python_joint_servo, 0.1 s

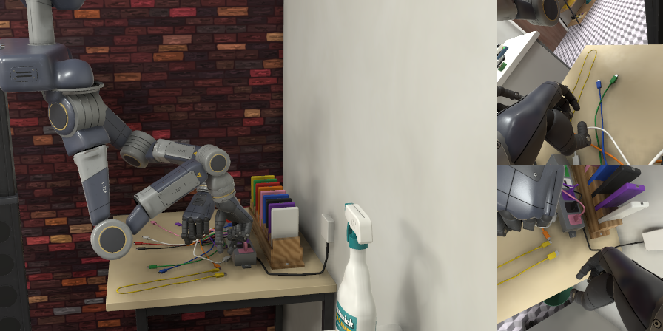R joints 57 23 -54 105 21 -101 -23, 414 -273 103, -28 -26 -92, 84 40 -37, 10, tips 15 29 124, 15 64 125, 7 44 74, -10 40 66, -21 39 59. L joints -2 49 -64 62 -101 82 99, 379 -104 62, 0 0 -100, 68 74 0, 11, tips 17 -28 106, 18 -66 108, 6 -43 74, -10 -41 66, -21 -39 59. Torso joints 644. Base. Camera -72 -1752 739, 34 91 -26, 94 -35 -1
right.servo_j([0.988, 0.404, -0.949, 1.833, 0.370, -1.759, -0.403])
right.gripper.move(0.010)
right.move_thumb(0.015, 0.029, 0.124)
right.move_index(0.015, 0.064, 0.125)
right.move_middle(0.007, 0.044, 0.074)
right.move_ring(-0.010, 0.040, 0.066)
right.move_little(-0.021, 0.039, 0.059)
left.servo_j([-0.034, 0.851, -1.109, 1.079, -1.766, 1.439, 1.725])
left.gripper.move(0.011)
left.move_thumb(0.017, -0.028, 0.106)
left.move_index(0.018, -0.066, 0.108)
left.move_middle(0.006, -0.043, 0.074)
left.move_ring(-0.010, -0.041, 0.066)
left.move_little(-0.021, -0.039, 0.059)
torso.move(0.644)
base.move(0.000, 0.000, 0.000)

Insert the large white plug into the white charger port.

right.move_thumb(0.014, 0.030, 0.125)
right.move_index(0.015, 0.065, 0.125)
right.move_ring(-0.010, 0.040, 0.065)
left.servo_j([-0.078, 0.857, -1.082, 0.993, -1.788, 1.329, 1.797])
left.gripper.move(0.012)
left.move_index(0.018, -0.065, 0.108)
left.move_middle(0.006, -0.043, 0.073)
left.move_ring(-0.010, -0.041, 0.065)
